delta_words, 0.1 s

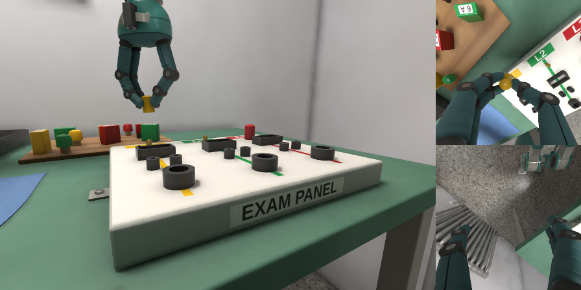R 338 -55 75, 0 100 0, -97 0 25, 126, tips 0 -75 146, 12 74 147, -12 74 147. L -119 -7 361, -1 100 0, 96 1 -28, 7, tips 0 11 144, 12 -15 146, -12 -12 146. Base. Head 14 12. Camera 100, 0 20 98, 100 0 0

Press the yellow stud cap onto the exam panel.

R right 0 L right 11 down 5 near 33 tipnear 1 ccw 2 close 7t500469480i500528485m500526486 B500500500 E499500
